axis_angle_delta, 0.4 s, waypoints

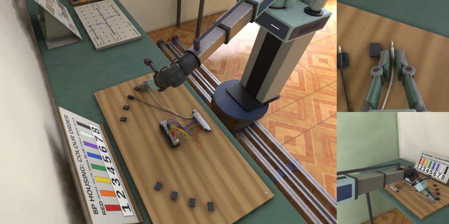R 836 73 21, 29 -68 -68, -92 -39 0, 11. Camera 1098 769 747, -30 -54 -78, -88 47 1

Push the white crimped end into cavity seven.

position: 0.2 -0.5 0.0
